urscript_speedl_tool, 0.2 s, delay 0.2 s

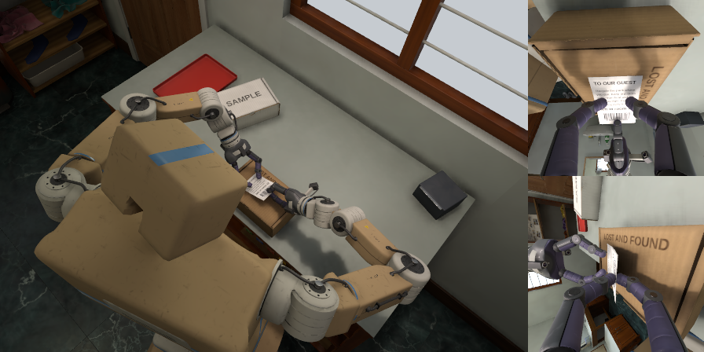R 51 1112 614, -61 54 57, 39 84 -37, 0, tips 0 -8 146, 0 6 147. L -7 1121 669, 45 79 -42, 68 0 73, 26, tips 0 22 146, 0 -21 147. Base. Camera 1227, 2 85 52, 100 -2 0

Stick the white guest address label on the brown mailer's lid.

speedl(in_tool([0.000, 0.000, 0.000, 0.00, 0.00, 0.00]), a=5) # right
rq_move(255) # right
set_thumb([0.000, 0.000, 0.000]) # right
set_index([0.000, 0.000, 0.000]) # right
speedl(in_tool([0.022, 0.001, 0.022, 0.00, 0.00, 0.00]), a=5) # left
rq_move(201) # left
set_thumb([0.000, 0.000, 0.000]) # left
set_index([0.000, 0.000, 0.000]) # left
set_base([0.000, 0.000, 0.00])
